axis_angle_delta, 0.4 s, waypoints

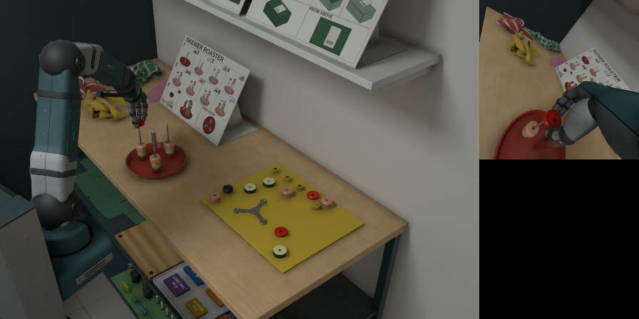R 567 254 168, 0 0 -100, 91 42 -1, 32, tips 15 21 124, 24 68 125, 7 68 125. Base. Camera -461 -941 1081, 66 49 -57, 60 -80 0

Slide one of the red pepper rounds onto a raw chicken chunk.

position: 0.0 0.3 -2.3; rotation: 0.75 -0.60 0.28 0.5; gripper: 1.7; thumb: 0.1 0.5 -0.1; index: 0.0 -0.3 -0.1; middle: 0.0 -0.2 -0.1
base: 0.0 0.0 0.0
